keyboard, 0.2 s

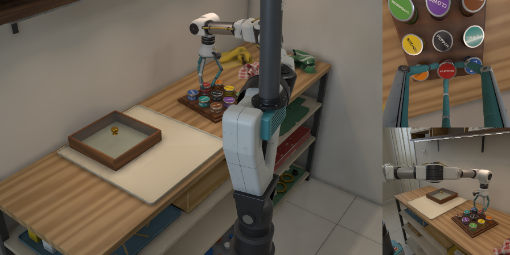R 70 983 1914, -3 100 -2, -100 -3 -6, 46, tips 0 -27 198, 27 15 199, -27 15 199. Base. Camera 1047, 0 54 84, 100 0 0

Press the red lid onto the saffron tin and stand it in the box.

> f8 x15
